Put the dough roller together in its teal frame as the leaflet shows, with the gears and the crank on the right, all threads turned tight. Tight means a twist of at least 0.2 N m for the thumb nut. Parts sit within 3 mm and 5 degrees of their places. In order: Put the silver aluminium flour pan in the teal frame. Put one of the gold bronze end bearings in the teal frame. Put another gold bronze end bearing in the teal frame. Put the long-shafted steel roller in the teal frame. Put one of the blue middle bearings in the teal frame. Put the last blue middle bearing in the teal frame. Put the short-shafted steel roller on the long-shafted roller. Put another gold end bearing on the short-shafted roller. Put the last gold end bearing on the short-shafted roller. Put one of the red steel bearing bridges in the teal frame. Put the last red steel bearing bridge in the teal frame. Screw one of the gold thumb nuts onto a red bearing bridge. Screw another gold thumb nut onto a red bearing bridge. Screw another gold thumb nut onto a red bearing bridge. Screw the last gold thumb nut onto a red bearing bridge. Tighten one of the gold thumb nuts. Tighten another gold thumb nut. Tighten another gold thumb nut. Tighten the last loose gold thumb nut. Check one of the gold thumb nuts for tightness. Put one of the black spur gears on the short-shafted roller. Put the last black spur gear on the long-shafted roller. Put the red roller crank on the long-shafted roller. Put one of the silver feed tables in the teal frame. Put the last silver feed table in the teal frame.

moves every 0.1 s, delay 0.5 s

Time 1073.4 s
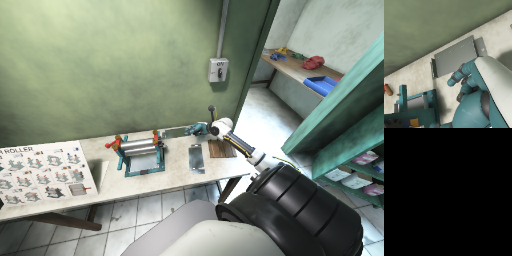C548 R494641374409534478499553585041t515508624i515586625m506543574r490540566l478539560e582612293 E466547

R527504519508496483500
R527505519507496483500
R528505519507496482500
R528506519507496482500
R528507519508496482500
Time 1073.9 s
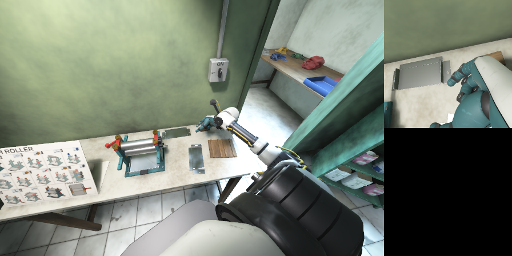C548 R511645385425562477506541591041t515508624i515586625m506543574r490540566l478539560e583606300 E466547

R528507519508495483500
R529507519508495483500
R530508520507496483500
R531509521507496482500
R533511522508496482500
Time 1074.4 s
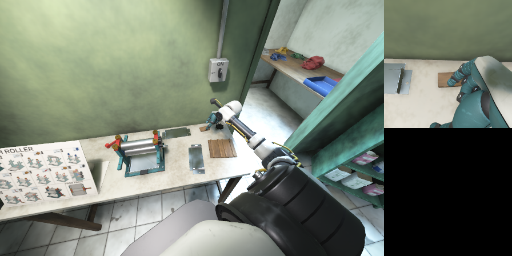C548 R526649396450584482509526596041t515508624i515586625m506543574r490540566l478539560e579607304 E466547

R534515523508496483500
R533517522507496484500
R521512513505497489500
R508504504
hold
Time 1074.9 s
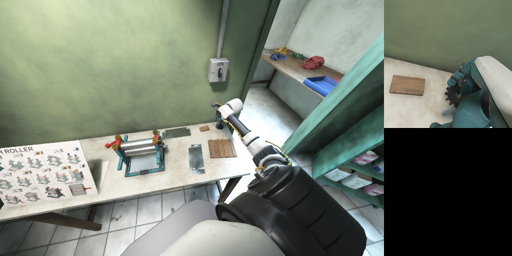C548 R543654407479597491506511599041t515508624i515586625m506543574r490541566l478539560e572608308 E466547

hold
hold
hold
R492509505500501500500
R486520509
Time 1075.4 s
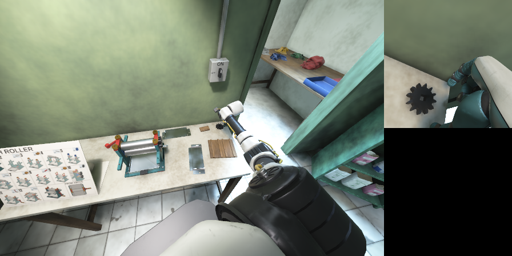C548 R557661416500600499502501600041t515508624i515586625m506543574r490541566l478539560e565609311 E466547

R485524508
R492522504
R497520500
R499518498
R500510498
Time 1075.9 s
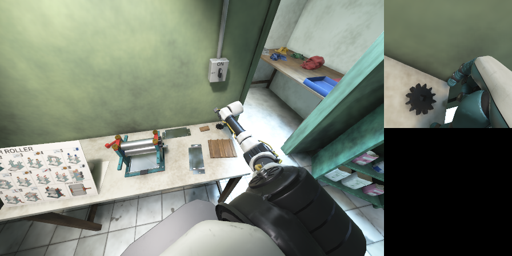C548 R556663417500600500502500600041t515508624i515586625m506543574r490541566l478539560e563610312 E466547

hold
hold
R500498498
hold
Rt500511500i500488500
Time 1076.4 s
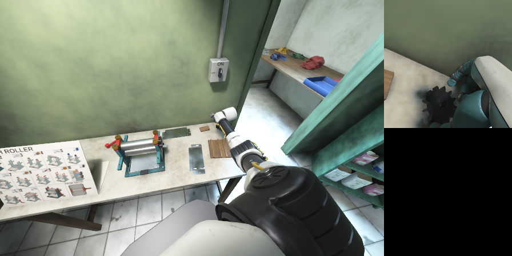C548 R552675419500600499503501600041t515508624i515586625m506543574r490541566l478539560e552610316 E466547

hold
Rt500511500i500488500
Rt500498500i501498500
Rt500505499i501491499m500500499r500500499l501500499
Rt501514498i502484497m500500497r500500497l501500497
Rt501522496i502479495
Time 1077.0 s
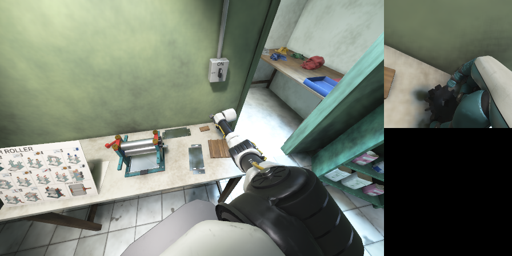C548 R552676419500600500503500600034t515513625i515580626m506543574r490541566l478539560e551610316 E466547

Rt502521496i502482495m500500497r500500497
Rt502523495i503478494m500500497r500500497l501500497
Rm500500497
Rm500500497r500500497
Rt501521496m500500497r500500497l500500498
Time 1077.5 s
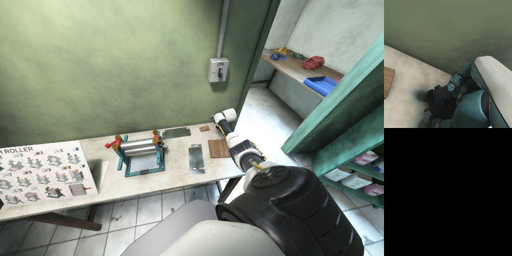C548 R552676419500600500503500600028t515516624i515574625m507543572r490540564l479539558e551610316 E466547

hold
Rm500500497r500501497l500501498
hold
R500497498
Rm500501498r499501499l500501499
hold
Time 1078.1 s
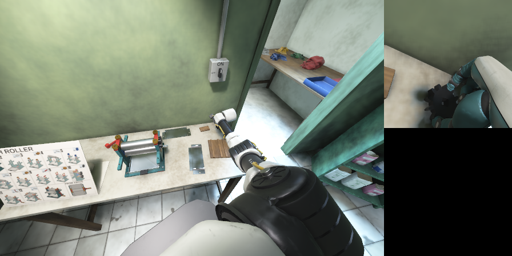C548 R552676419500600500503500600026t515517624i516573625m507543567r490540559l479539554e551610316 E466547

R500497498
Rt502522496r500502499l500501499
hold
R500496499
R499487498
R498477498500500501500
R494475493499500505500
R489477488498499509500
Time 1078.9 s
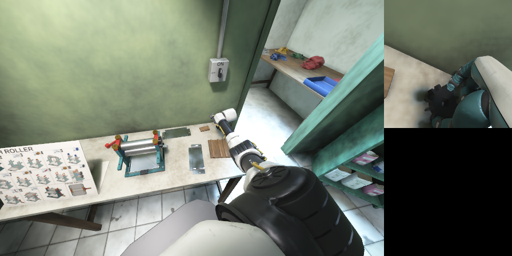C548 R553676419500600500503500600026t515517624i516573625m507544563r490543556l478541551e552611316 E466547

R481482481497498514500
R476485477496498517500
R474488475495498519500
R475489477496498520500
R477491478496498520500
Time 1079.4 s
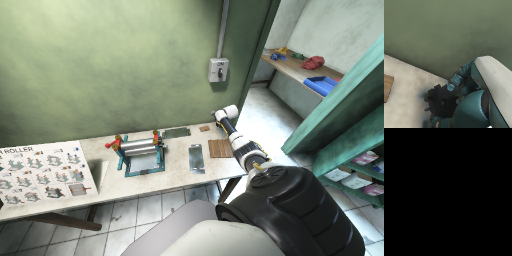C548 R551669418496600499503501600026t515517624i516573625m507544563r490543556l478542550e556611314 E466547

R477492478497499520500
R477493478497499521500
R477493478497499521500
R478493478498499520500
R478494478498499520500
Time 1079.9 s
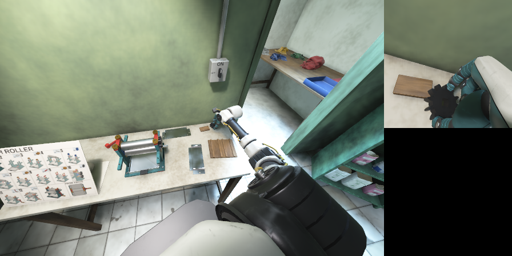C548 R538662407466594492498508600026t515517624i516573625m507544563r490543556l478542550e570611307 E466547

R477495478499499520500
R477496478499500520500t503522495i502479495m500501500
R476496478499500520500
R475496477498499520500
R474496476499499520500
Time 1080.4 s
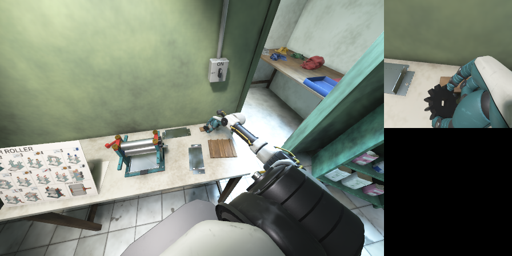C548 R525659395437576487492511599026t515517624i516573625m507544563r490543556l478542550e581608301 E466547

R473497475499499520500
R471497474498499520500
R469497473497499520500
R467497471497499520500
R465497469497499519500
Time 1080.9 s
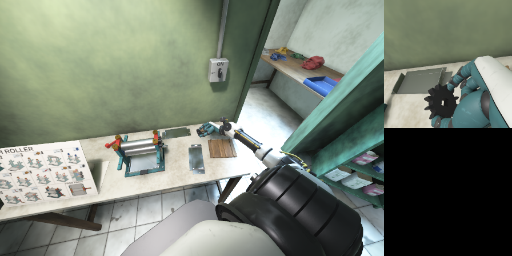C548 R513657384414549484487510599026t516518624i515573625m507545563r490543556l478542550e585607296 E466547

R467497470498499516500
R472498474498499513500
R483499484498499508500t501521496
R493499494499499503500
hold
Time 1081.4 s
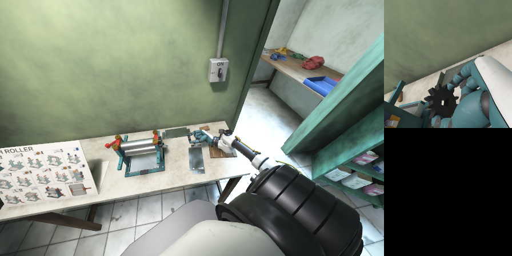C548 R497655370403515482483509598026t516518624i515573625m507545563r490543556l478542550e583613290 E466547

hold
hold
hold
hold
R498499500
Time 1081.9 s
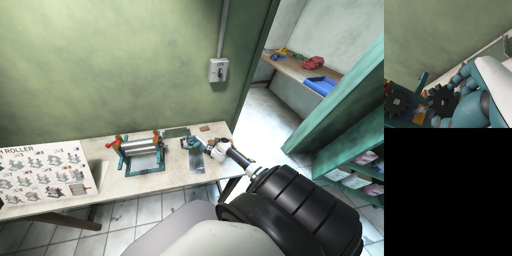C548 R488654362402500481481509598026t516518624i515573625m507545563r490543556l478542550e577620285 E466547

hold
Rt500521495
R499499500
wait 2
R480499495498500499500
R462499492496500499500
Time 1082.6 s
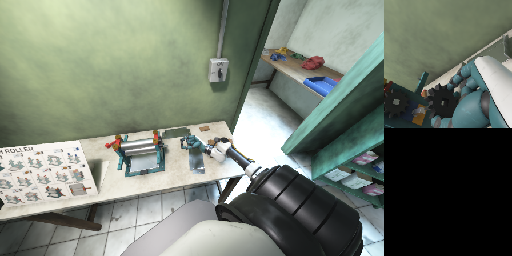C548 R488654362402500481481509598026t516518624i515573625m507545563r490543556l478542550e577620285 E466547

R458498492
R466498494
R481499497
R493498499
hold
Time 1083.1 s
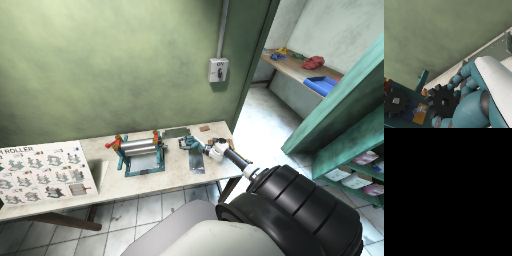C548 R482654360402500480480511597026t515518624i515573625m507545563r490543556l478542550e575621284 E466547

hold
hold
R498499498499501500500
R496499498
R494499498499501500500
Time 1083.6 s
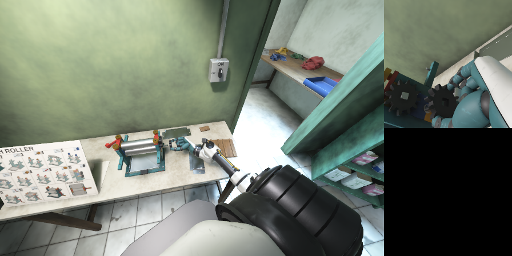C548 R472654359402500480481512597026t515518624i515573625m507545563r490543556l478542550e564628279 E466547

R494498499
R494498499
R494499499
R493499498
R494499498
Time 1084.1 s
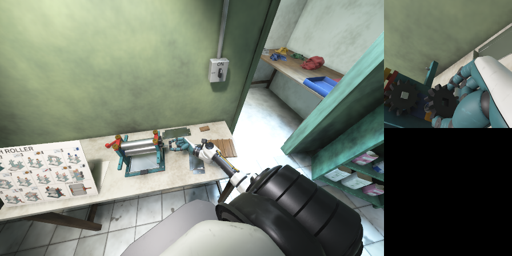C548 R471654358402499481482513597026t515518624i515573625m507545563r490543556l478542550e564628278 E466547

R494498498
R494498498
R494498499
R494498499
R495499499496500499500
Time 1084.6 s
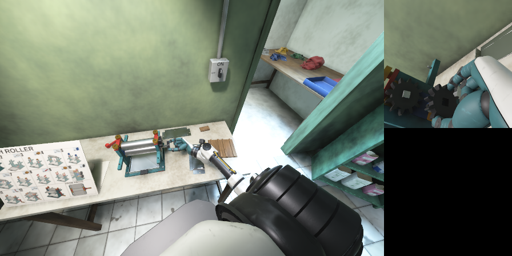C548 R468654358402499482482513597026t515518624i515573625m507545563r490543556l478542550e561630277 E466547

R496499498489500498500
R497499498484500497500
R498499499482500497500
R498499499481500497500
R498499499481500496500
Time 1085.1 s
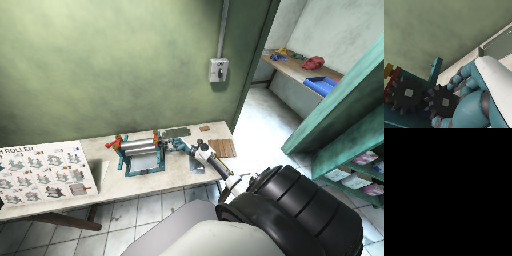C548 R466654358402499482482514597026t515518624i515573625m507545563r490543556l478542550e559631276 E466547

R498499499481500496500
R498499499482501496500
R496499499486501497500
R494499498492500499500
R493499498
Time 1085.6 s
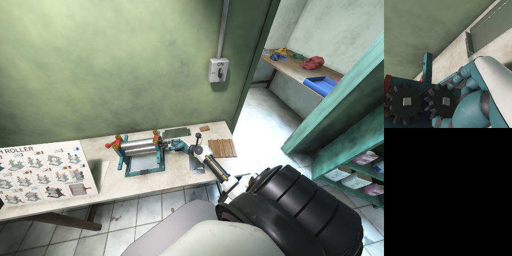C548 R465654357402499482483542589026t515518624i515573625m507545563r490543556l478542550e556632273 E466547

R493499498
R493499498
R493499498
R493499498
R492499498
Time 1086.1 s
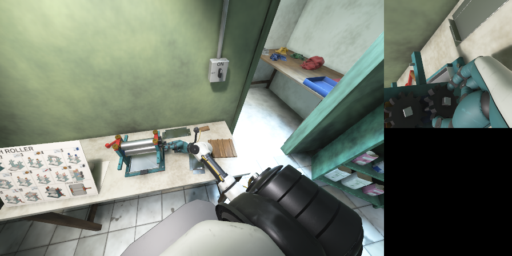C548 R464654357402500483486563577026t515518624i515573625m507545563r490543556l478542550e553633274 E466547

R492499498
R493499498
R494499498
hold
hold
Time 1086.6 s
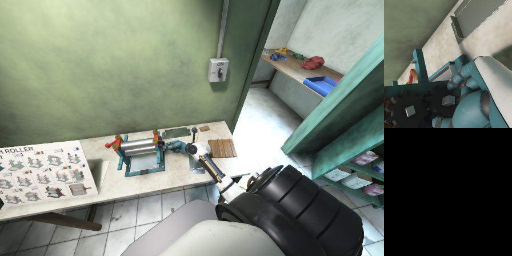C548 R462654357402500483486563577026t515518624i515573625m507545563r490543556l478542550e550633273 E466547

hold
R498499499t501510499i501489498
Rt500499500i500499500
Rt500498500i500502500
Rt500496500i500504500
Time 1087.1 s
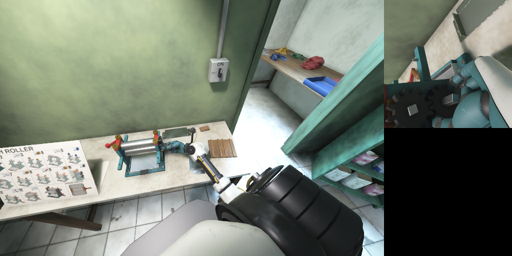C548 R460654356402500483486563577027t515517624i515573625m507545563r490543556l478542550e548634273 E466547

Rt500491500i500511500m500499503r500499502l500499501
Rt500490500i500512500m500499506r500496504l501498505
Rt500494500i500511500r500499505l500499504
Rt500499500i500503500m500500506r500499503l501498504
R503498500i499499500m500500505r500501505l500499504
R510498501m500499505l501499504
R521498503t500501500i500498500
R534497506r500500502
R539495506l500500501
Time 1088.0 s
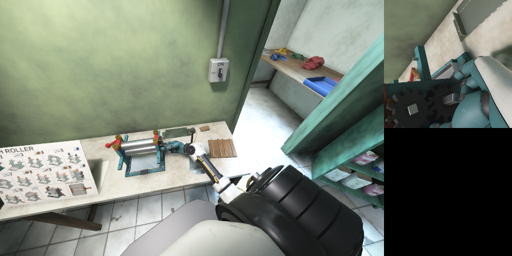C548 R460654356402500482486563577044t515507624i515587625m507544568r490540559l478540554e548634273 E466547

R535492506r500499501
R523492503r500499501
R510495501
hold
hold
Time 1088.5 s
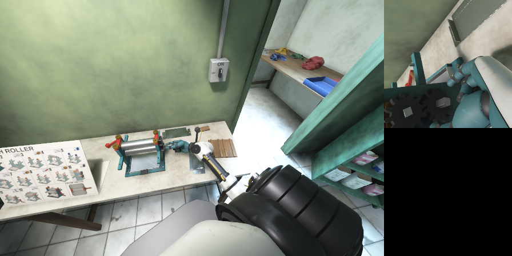C548 R468654358402500483486563577041t515508624i515585625m507543574r490541564l479539559e557631275 E466547

hold
hold
Rt500498500i501503500m499500504
Rt500492501i503510501m499502521
Rt500485500i505515500m498522542
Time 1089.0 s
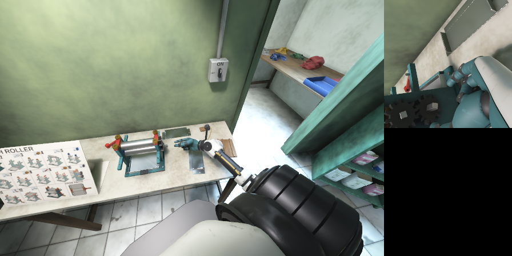C548 R478652360402500482486563577041t515508624i515585625m507543574r490540566l479539559e569626278 E466547

Rt500483499i506514499m500555545
Rt500487498i506510498m501554529
Ri504506498m502542509
Rm501519500
hold
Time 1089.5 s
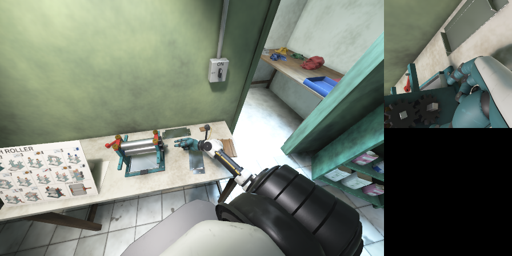C548 R478652360402500482486563577049t515503625i517592626m506543587r490540566l479539559e569626278 E466547

R499497501501499499500t500504501i500495501m500497500
R502487507505497495500
R504476514510495491500t500504501m500499500
R505472517513493489500t500502501m500498500
R506475517513493489500m500499500
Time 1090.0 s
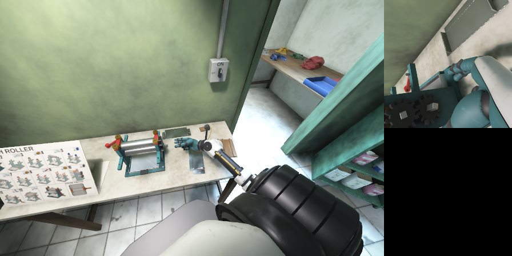C548 R478652360402499482486563577096t515488623i524605624m506605625r490540566l479539559e569626278 E466547

R506477517513493489500
R505478517512493489500t500501500
R504479516512493488500
R504480515513493488500
R505480515513493489500
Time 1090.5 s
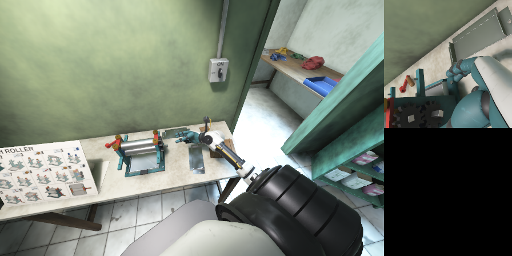C548 R480644365404514476487553584094t515492624i524600625m506602625r490540566l479539559e572623284 E466547

R505480516513493489500
R505480516513493489500
R505480516512493489500
R505480516512493489500
R506479518513493488500
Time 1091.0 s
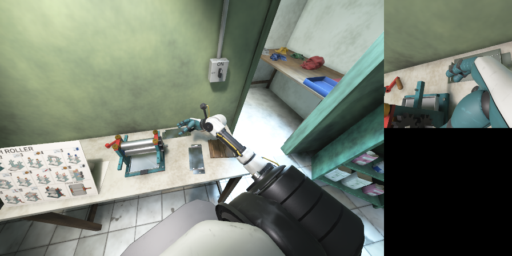C548 R484635373413539470485536592092t515493624i524600625m506601625r490540566l479539559e573618295 E466547

R506480520513493488500
R507483520512494489500
R504489513508496493500
hold
hold
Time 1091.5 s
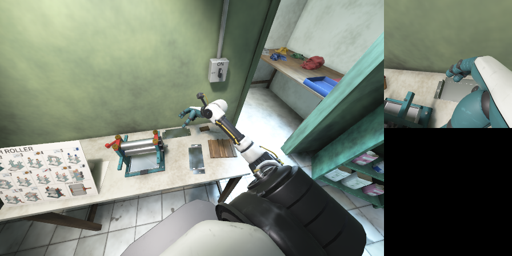C548 R487626382427562471478518596092t515493624i524600625m506601625r490540566l479539559e570613304 E466547

hold
hold
hold
hold
R500498498
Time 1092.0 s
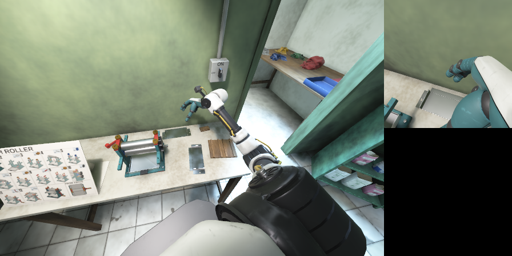C548 R490621389437574476472508596092t515493624i524600625m506601625r490540566l479539559e565611310 E466547

hold
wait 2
B501502500
B503508502
B507516504
B511525505
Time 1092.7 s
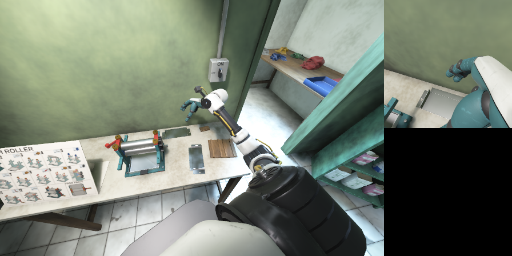C548 R490621389437574476472508596092t515493624i524600625m506601625r490540566l479539559e565611310 E466547

B515534506
B518542508
B520548510
B522554511
B524558512
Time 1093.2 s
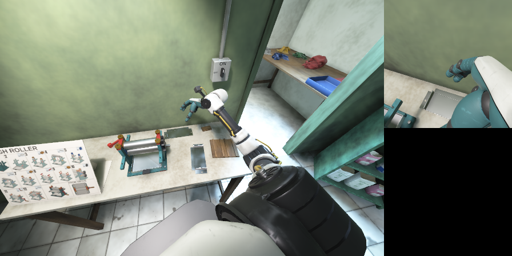C548 R489621389437574476472508596092t515493624i524600625m506601625r490540566l479539559e564611310 E466547

B526561513
B527563513
B527564513
B527564513
B526563513
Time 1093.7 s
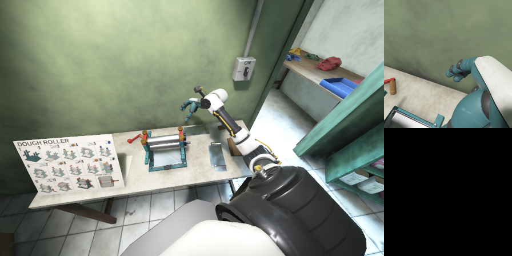C548 R490621389437574476472508596092t515493624i524600625m506601625r490540566l479539559e568611310 E466547

R500498499 B525560512
B523555512
B521549510
B518543509
B516537507
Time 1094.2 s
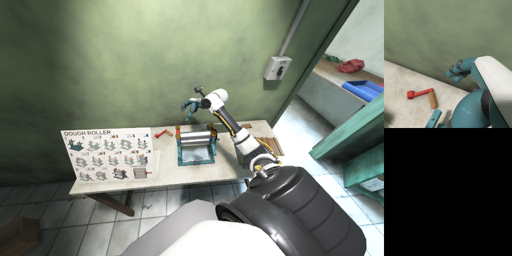C548 R490621389437574476472508596092t515493624i524600625m506601625r490540566l479539559e569611310 E466547

B512528506
B508519504
B504511502
hold
hold
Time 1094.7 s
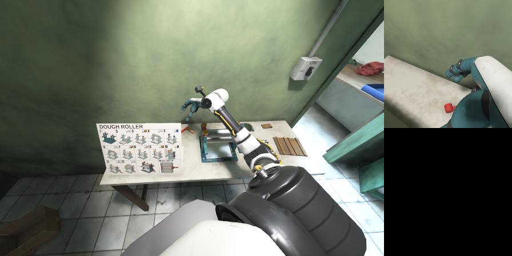C548 R491621390437574476473508596092t515493624i524600625m506601625r490540566l479539559e569610310 E466547

hold
hold
hold
hold
hold
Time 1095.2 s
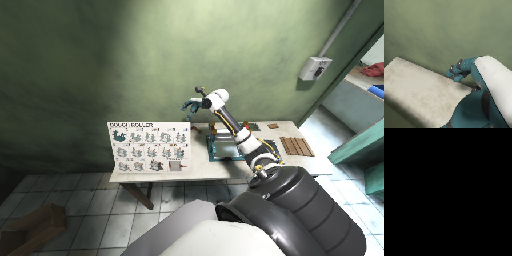C548 R491621390437574476473508596092t515493624i524600625m506601625r490540566l479539559e567610310 E466547

hold
hold
R502515509505498494500
R504530519509496489500
R506536522511495486500
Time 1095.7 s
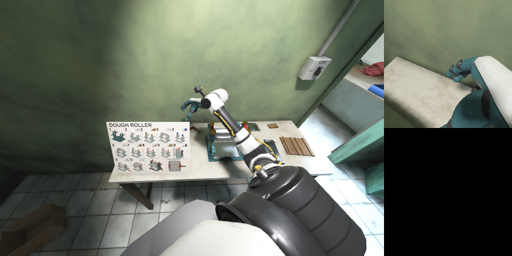C548 R490621389437574476472508596092t515493624i524600625m506601625r490540566l479539559e565611310 E466547

R508532520511495485500
R509528517510493484500
R510525515509492484500
R512523513508491485500
R513522512507490485500
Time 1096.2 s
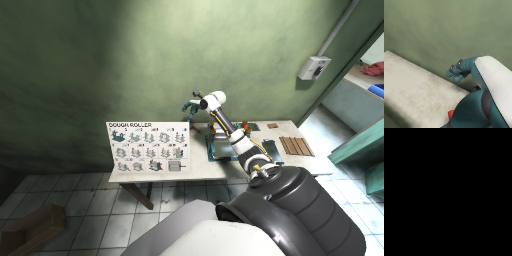C548 R492630395445581480469503595092t515493624i524600625m506601625r490540566l479539559e560613310 E466547

R513521511506488486500
R514521510505487487500
R517520510504487487500
R518519509504486488500
R521518508503484489500
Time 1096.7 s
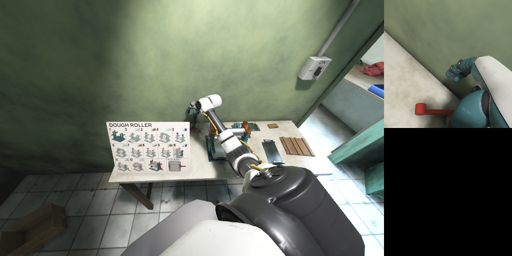C548 R499645404471595488456498590092t515493624i524600625m506601625r490540566l479539559e549614312 E466547

R522517506502485491500
R515510503501490494500
hold
hold
hold
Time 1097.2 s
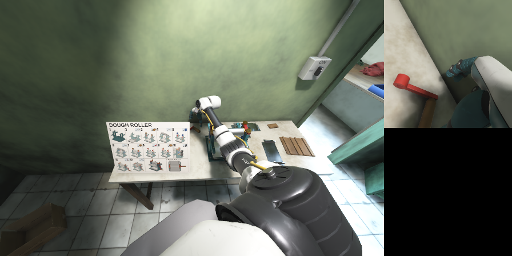C548 R508657410496600492436504577092t515493624i524600625m506601625r490540566l479539559e543611317 E466547

hold
R490509496501500500500
R482519493
R483524492
R491522495
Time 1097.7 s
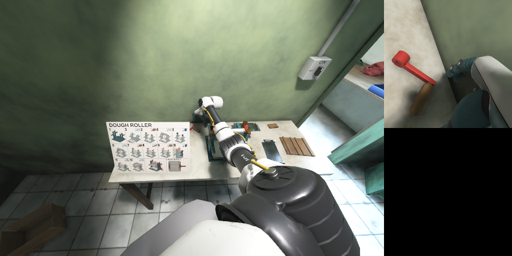C548 R513661412504600493428508568092t515493624i524600625m506601625r490540566l479539559e541607321 E466547

R497521498
R499519498
R500511498
hold
hold
